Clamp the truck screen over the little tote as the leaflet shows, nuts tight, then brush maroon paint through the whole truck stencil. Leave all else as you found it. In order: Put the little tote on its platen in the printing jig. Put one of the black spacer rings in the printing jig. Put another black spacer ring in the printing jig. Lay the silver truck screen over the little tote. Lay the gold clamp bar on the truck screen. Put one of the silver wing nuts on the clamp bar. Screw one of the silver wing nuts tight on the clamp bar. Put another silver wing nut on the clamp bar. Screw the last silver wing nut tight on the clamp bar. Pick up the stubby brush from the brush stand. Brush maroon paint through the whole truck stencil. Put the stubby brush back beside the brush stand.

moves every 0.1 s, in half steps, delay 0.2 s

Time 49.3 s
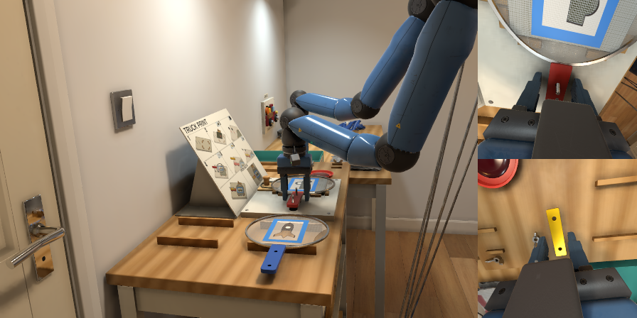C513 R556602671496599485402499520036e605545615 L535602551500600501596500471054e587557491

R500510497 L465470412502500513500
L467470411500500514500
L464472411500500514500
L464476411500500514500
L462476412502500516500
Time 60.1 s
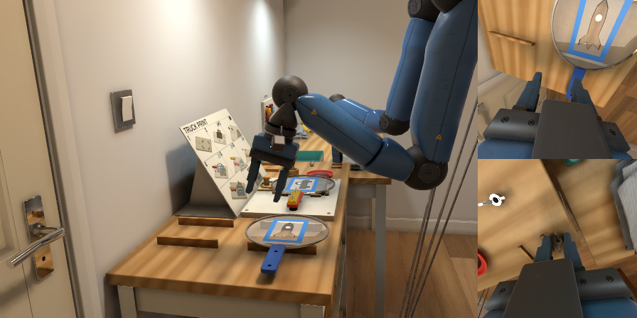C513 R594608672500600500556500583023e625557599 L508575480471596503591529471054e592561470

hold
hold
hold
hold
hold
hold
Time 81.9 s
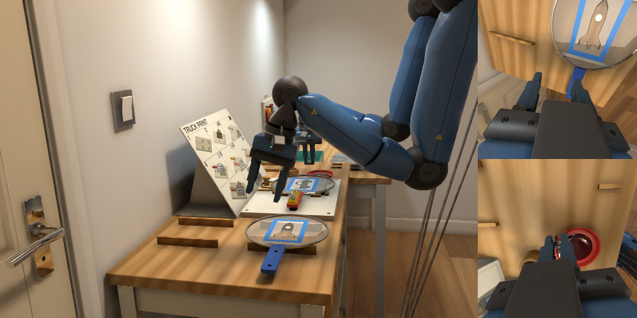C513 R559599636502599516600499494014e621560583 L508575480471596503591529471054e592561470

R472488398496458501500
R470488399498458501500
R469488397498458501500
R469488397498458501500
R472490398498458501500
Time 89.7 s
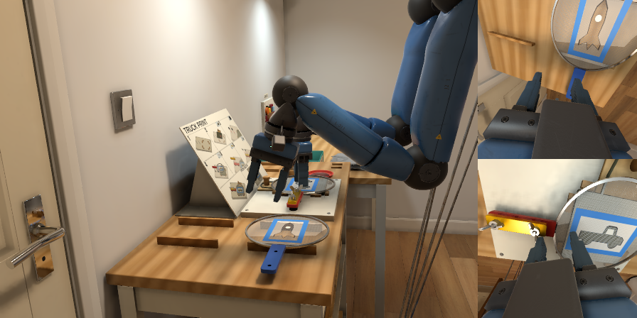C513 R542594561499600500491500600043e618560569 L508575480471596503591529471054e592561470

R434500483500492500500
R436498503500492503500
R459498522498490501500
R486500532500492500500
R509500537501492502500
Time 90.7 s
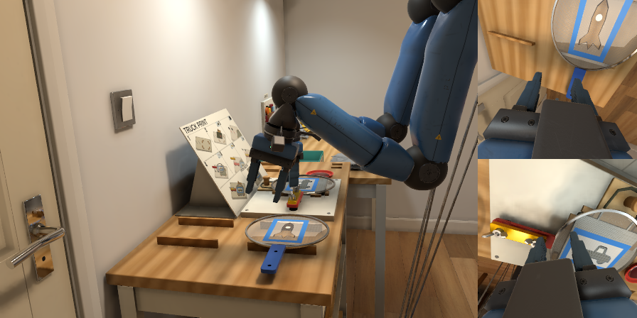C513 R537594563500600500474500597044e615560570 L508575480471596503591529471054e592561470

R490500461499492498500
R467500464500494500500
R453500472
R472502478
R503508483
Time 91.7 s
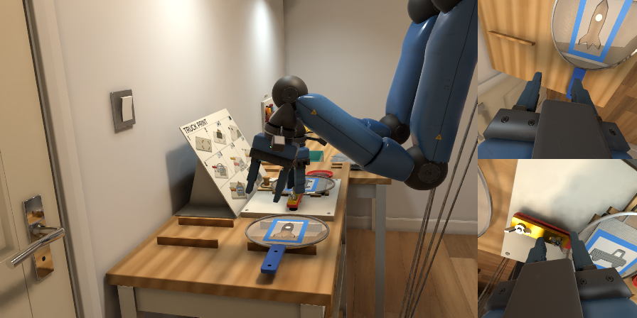C513 R536597553500600500468500595044e612559567 L508575480471596503591529471054e592561470

hold
hold
R500500500500500500460
R500500500500500500460
R500498500500500500460
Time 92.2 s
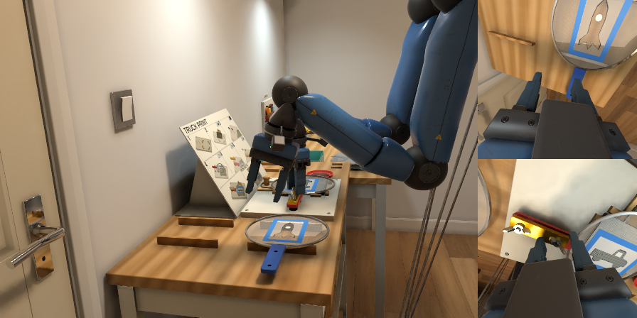C513 R536597553500600500468500595044e612559567 L508575480471596503591529471054e592561470

hold
R500500500500500500460
R500500500500500500473
R501500502
hold
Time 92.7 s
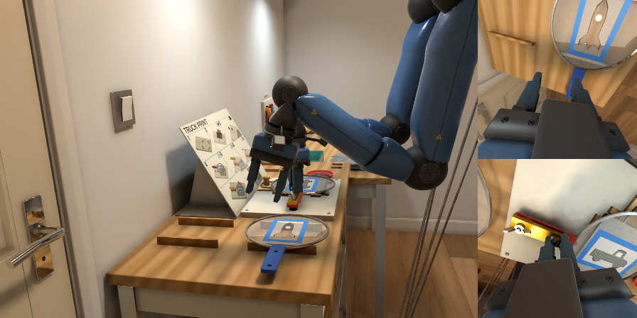C513 R536597553500600500468500595013e612559567 L508575480471596503591529471054e592561470

R501500502500504500500
R501500502500528500500
R501500502500556500500
R501500502500576500500
R501500502500586500500
R503500500500590500500
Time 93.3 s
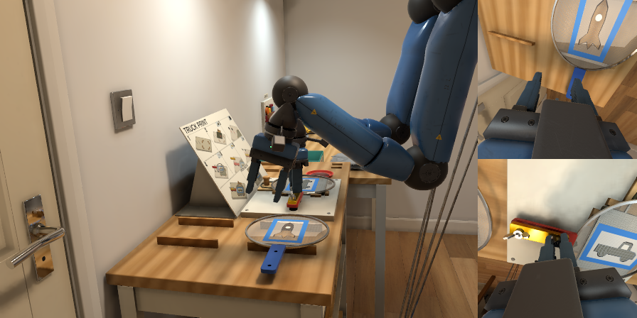C513 R536597553500600500496500600013e612559567 L508575480471596503591529471054e592561470

R502500499500592500500
R502500499498592501500
R502500499498592501500
R502500499498592501500
R502500499498594501500
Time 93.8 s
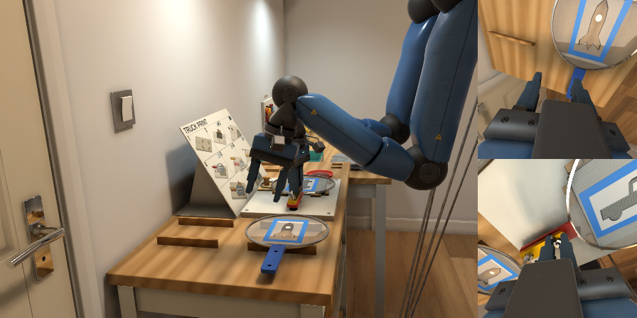C513 R536597553500600500566500575013e612559567 L508575480471596503591529471054e592561470

R500500500498596501500
R500500500498596501500
R499500498498596501500
R499500498498594501500
R499500498498580501500
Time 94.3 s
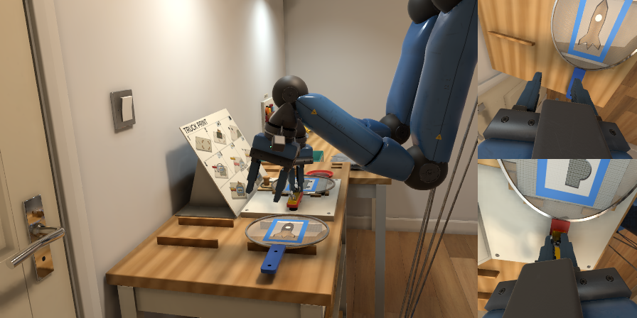C513 R536597553500600500600500500014e612559567 L508575480471596503591529471054e592561470

R499500498500564500500
R499500498500540500500
hold
hold
R499500498500510503527
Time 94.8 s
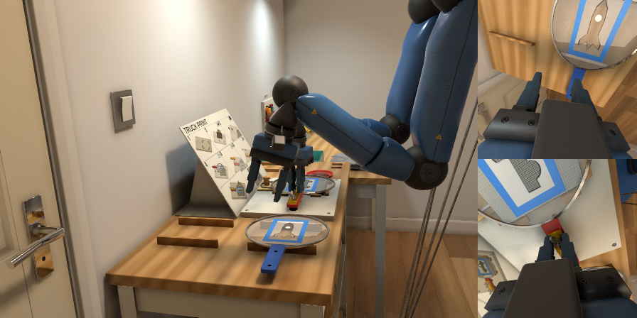C513 R536597553501600500584500445017e612559567 L508575480471596503591529471054e592561470

hold
R499500498500510500500
hold
hold
hold
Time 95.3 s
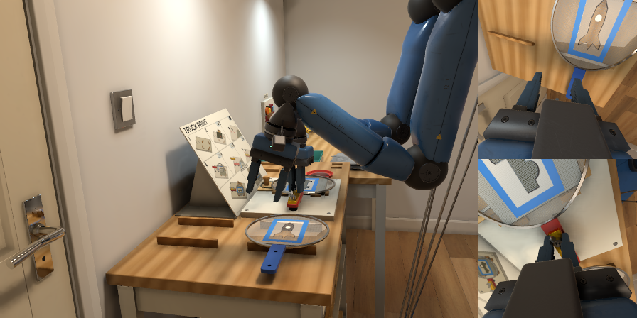C513 R536597553500600500583500444024e612559567 L508575480471596503591529471054e592561470

hold
hold
R501496502500498500500
R501480509501492502500
R501466522500484503503
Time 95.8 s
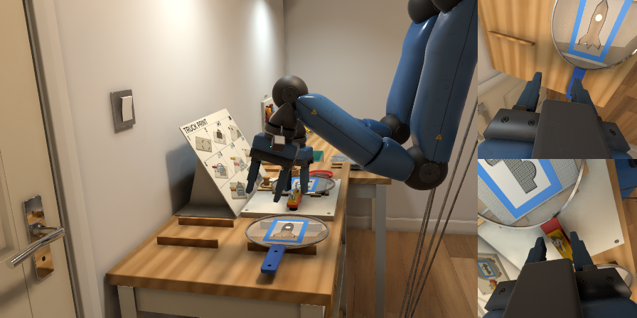C513 R536597553500600500581500441044e612559567 L508575480471596503591529471054e592561470

R503470547500464507500
R506480571502444510500
R507484583505434511500
R507484583507434510500
R507482583508432511500
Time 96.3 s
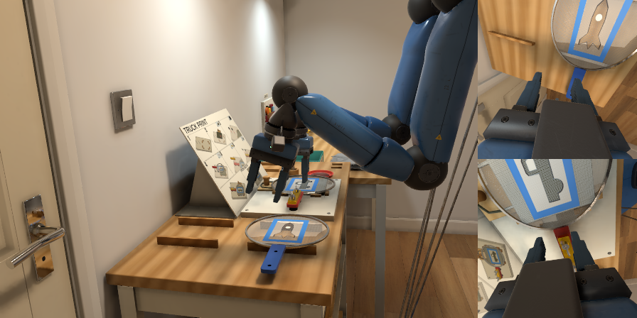C513 R537590565494600500596506471047e616560571 L508575480471596503591529471054e592561470

R507482583510432510500
R507478583511432509500
R508476585513432508500
R509474586515432507500
R508474585515432507500
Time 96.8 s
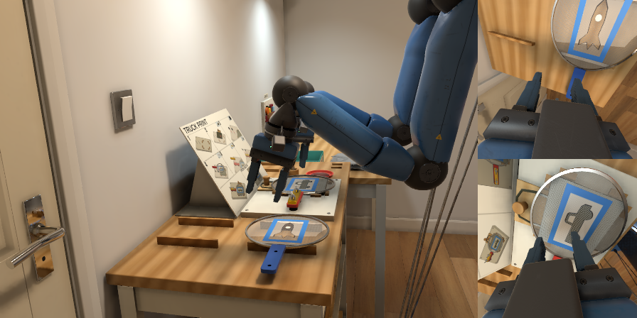C513 R539585588483599500592516535047e620561575 L508575480471596503591529471054e592561470

R508474585515434507500
R510476584516434506500
R510478584517434507500
R509478582517434507500
R509480579519436506500
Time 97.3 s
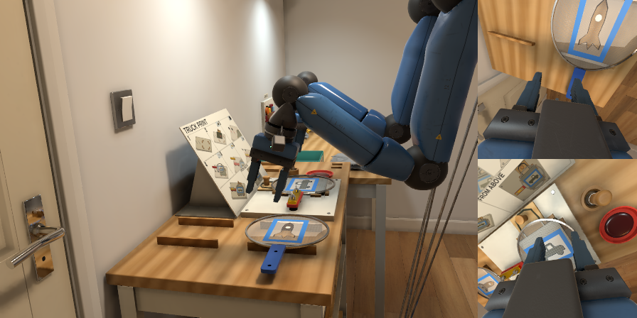C513 R541578611476597501552512584047e618560581 L508575480471596503591529471054e592561470

R508484570518442505500
R503500549514460502500
R500514527508478501500
R500514510503490500500
hold
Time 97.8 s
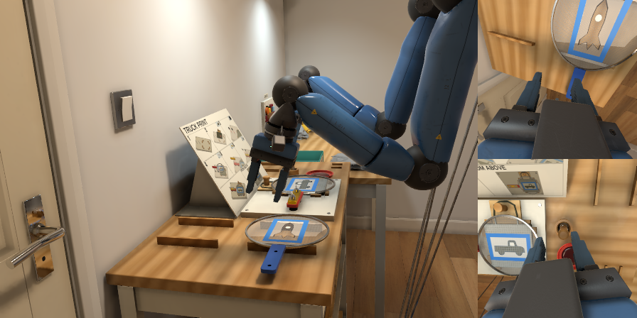C513 R543576629471596501506501600047e616559587 L508575480471596503591529471054e592561470

R500500500
hold
R500502500
R496516501
R491534501
R490544502
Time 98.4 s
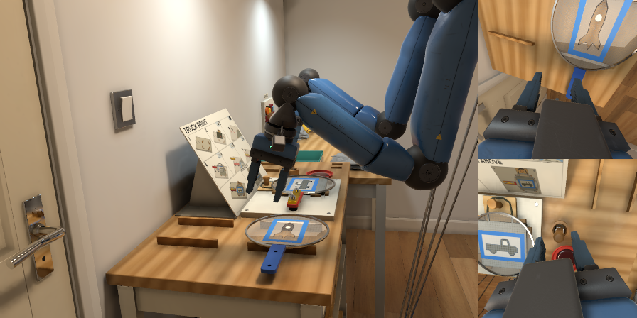C513 R542578630471596500503500600047e617559587 L508575480471596503591529471054e592561470

R490546502
R492538503
R496526501501500502500
R499514498
hold
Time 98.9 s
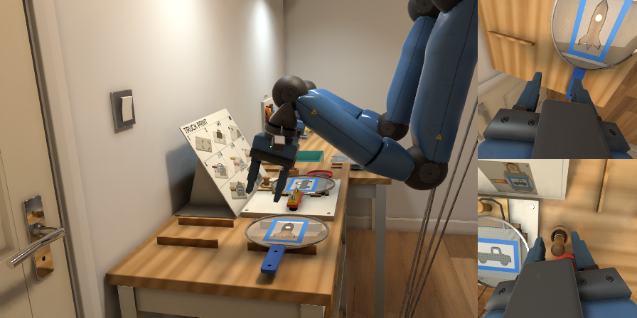C513 R540589631471596500503500600047e618559586 L508575480471596503591529471054e592561470

hold
R500498500500500500460
R500498500500500500460
R500498500500500500460
R500500500500500500460
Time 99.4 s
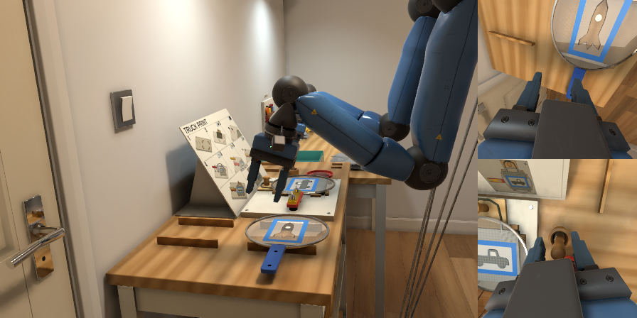C513 R540590630470595501503500600047e619559585 L508575480471596503591529471054e592561470

hold
hold
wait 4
R501478502
R501454502
R500436500
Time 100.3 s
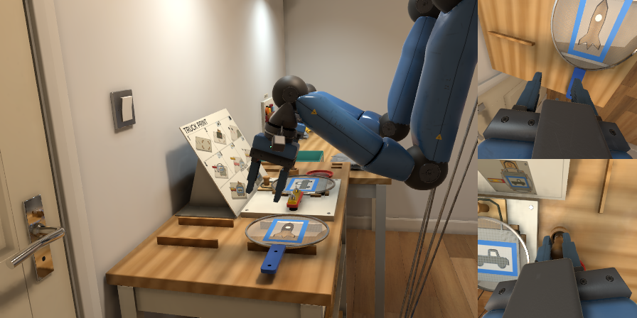C513 R540589630470596501503500600020e618559586 L508575480471596503591529471054e592561470

R507432500
R542464500
R577502502
R594522502501500502500
R593528500
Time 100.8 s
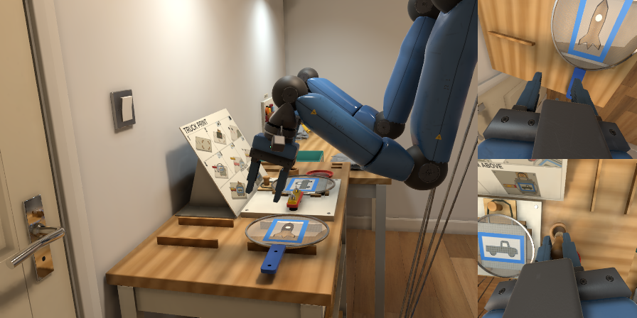C513 R546577631470595501503500600020e620560586 L508575480471596503591529471054e592561470

R575536499
R550542499499500498500
R526540502
R508530501
R502518499
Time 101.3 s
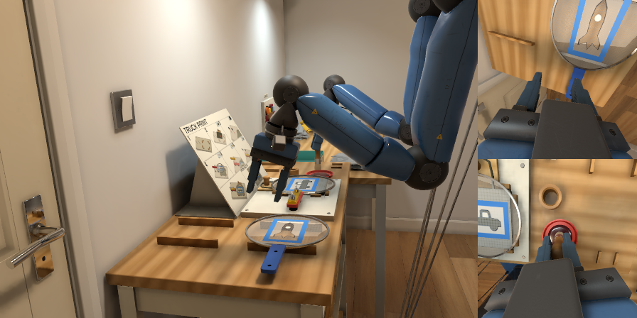C513 R566586631469595501503500600020e633562576 L508575480471596503591529471054e592561470

hold
R500504500
R500504500499500498500
hold
hold
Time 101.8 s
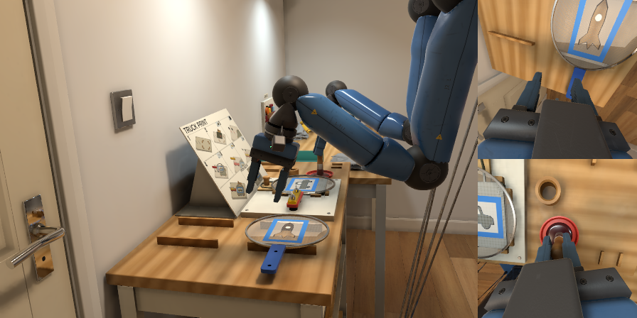C513 R566589631469595501503500600020e634562575 L508575480471596503591529471054e592561470

R500480500
R498460494
R486454466
R474464432501498502500
R466474414
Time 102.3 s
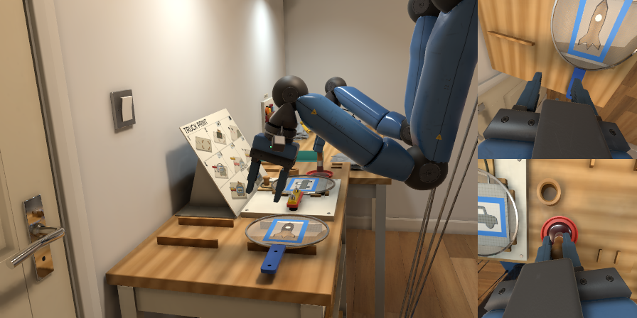C513 R565583630470595501503500600020e632562576 L508575480471596503591529471054e592561470

R465480405501498502500
R464484403500498503500
R465488405497496502500
R465492405
R465494405
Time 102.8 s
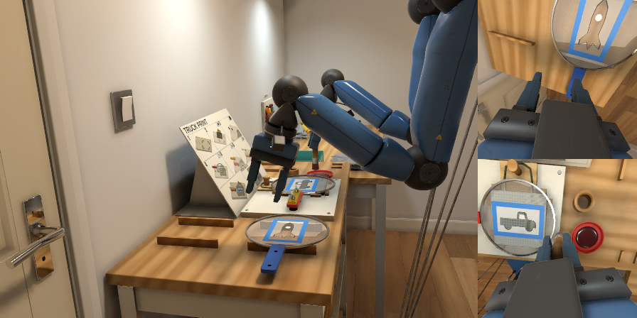C513 R556577605469595502501499600020e635562572 L508575480471596503591529471054e592561470

R464498403499502498500
R463502406
R471514420497502500500
R476524438497502500500
R487530468
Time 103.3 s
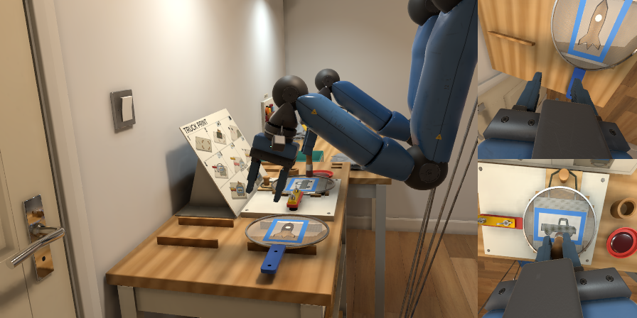C513 R547577579470595501502499600020e633562572 L508575480471596503591529471054e592561470

R497530492
R507518520
R513506540
R516504550502502499500
R516504555
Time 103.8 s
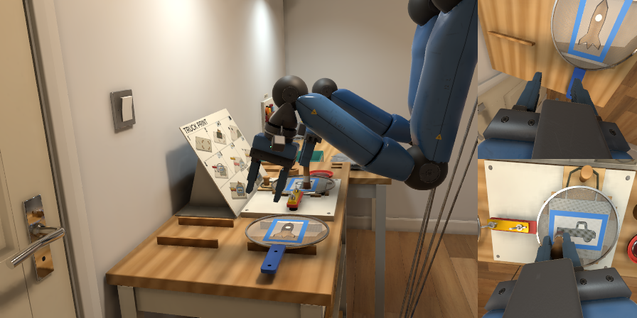C513 R545583576470595500502501600020e635562572 L508575480471596503591529471054e592561470

R516504555
R516504555
R516504550
R516504543
R511502529
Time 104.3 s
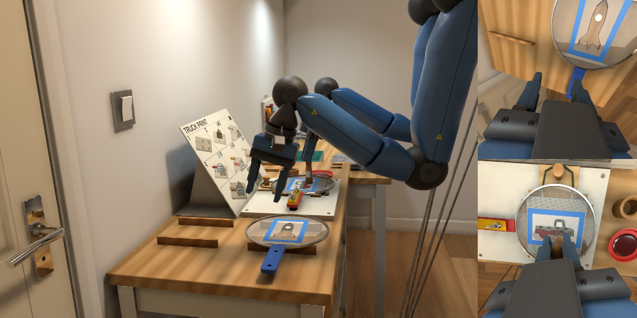C513 R549583590470595500503501600020e637562572 L508575480471596503591529471054e592561470

R505496518
R504476512
R503460515
R513472542
R524492576500502503500
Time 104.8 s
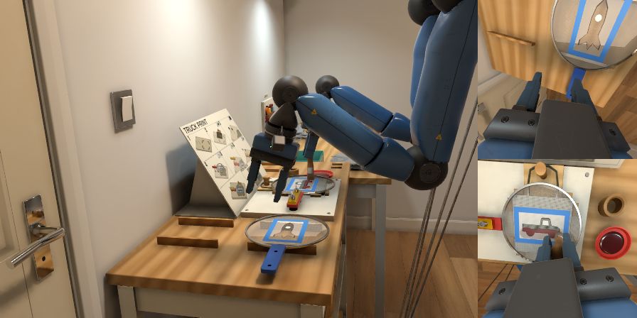C513 R551580596470595501503500600020e634562573 L508575480471596503591529471054e592561470

R535506591
R543510592
R545512591500498500500
R542516588500498497500
R532528570
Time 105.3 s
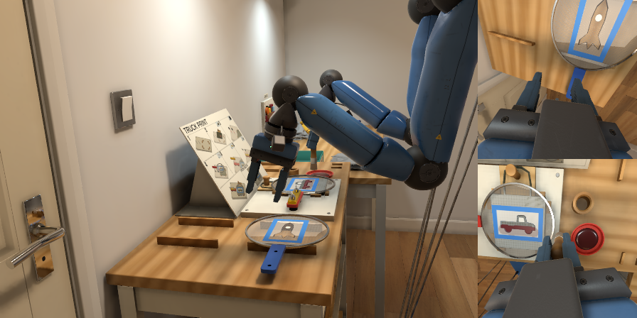C513 R560579617469595500503501600020e633562575 L508575480471596503591529471054e592561470

R521542547
R509542523503500498500
R505532507
R502518499
hold
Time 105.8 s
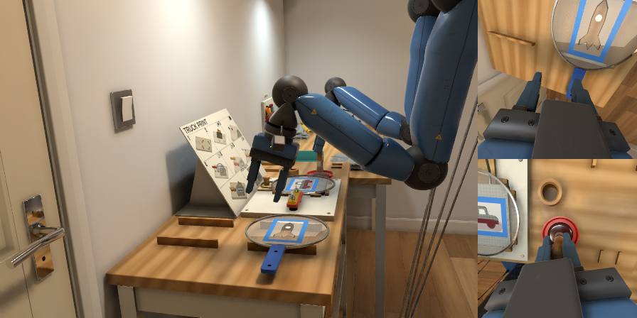C513 R566588631471596501503500600020e633562576 L508575480471596503591529471054e592561470

hold
hold
R499482498
R493460490
R476456463
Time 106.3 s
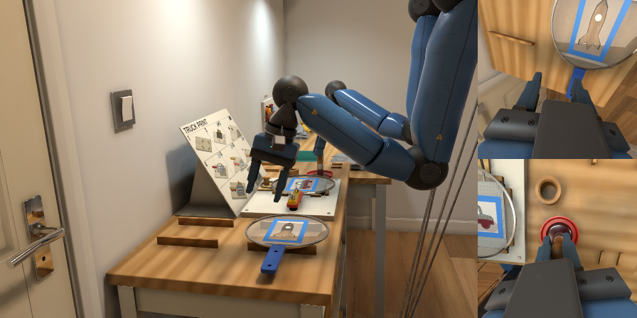C513 R566589631471596501503500600020e633562576 L508575480471596503591529471054e592561470

R462468432501500502500
R454474415
R452476411
R452482411
R453490413
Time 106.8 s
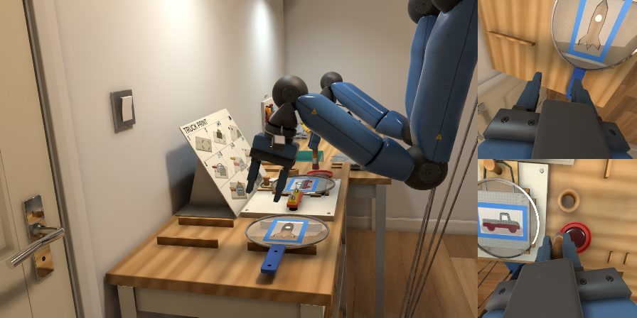C513 R557579616470595502503499600020e632562575 L508575480471596503591529471054e592561470

R460504426497500500500
R468518441
R481528467
R494530487
R493518480498500501500
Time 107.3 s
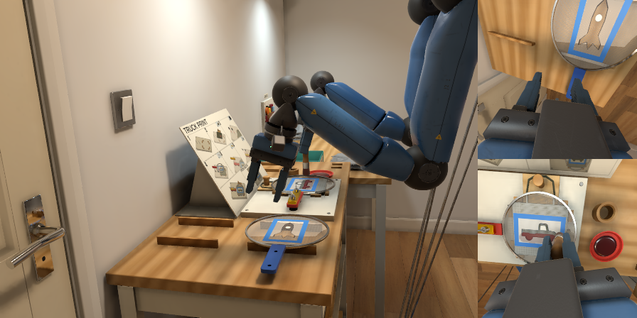C513 R547579597471596502503499600020e631562574 L508575480471596503591529471054e592561470

R488504462
R486504449
R484504445
R482504444
R482504444
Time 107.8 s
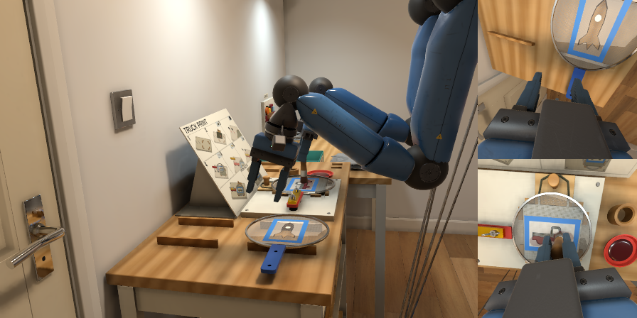C513 R544583587470595502503499600020e632562573 L508575480471596503591529471054e592561470

R484504450
R487504460
R491504491
R496504522
R499504540
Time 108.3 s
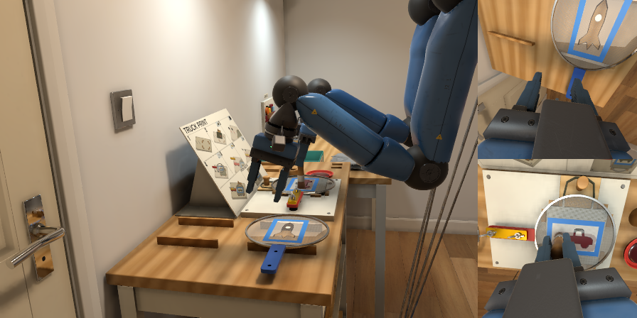C513 R540583575470595501503500600020e629562572 L508575480471596503591529471054e592561470

R499504547
R500504549
R505504548
R507504541
R509502533
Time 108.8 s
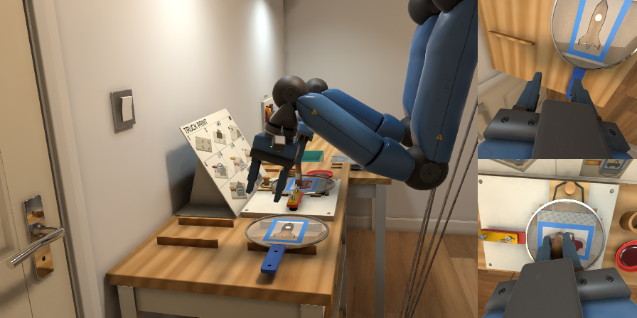C513 R540583585470595500503501600020e628562573 L508575480471596503591529471054e592561470

R507500524
R507496517
R504478509
R500462510500498500500
R492470537501490502500
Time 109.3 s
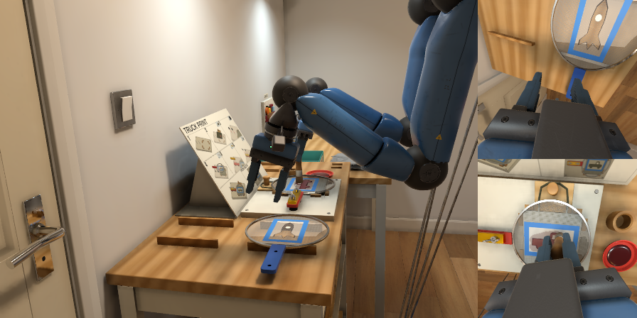C513 R542582592470595501503500600020e628562574 L508575480471596503591529471054e592561470

R488488570503482505500
R489500589503478505500
R488506594504478502500
R492506593504476502500
R498504587503474500500
